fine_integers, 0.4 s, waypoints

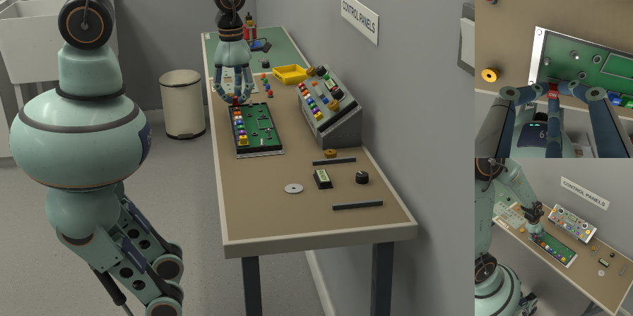R 306 17 49, 0 0 -100, -27 -96 0, 15, tips 0 -16 145, 13 8 145, -13 8 145. Base. Camera 231 -1361 542, 4 90 -43, 99 -8 -7
30555,1711,4872,31089,-4337,20,1507,0,-1592,14523,1335,755,14503,-1336,756,14482,0,0,0

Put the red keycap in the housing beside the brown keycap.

30543,1810,4472,31089,-4337,20,45,0,-1113,14322,546,365,14123,-656,507,14175,-7,5,0
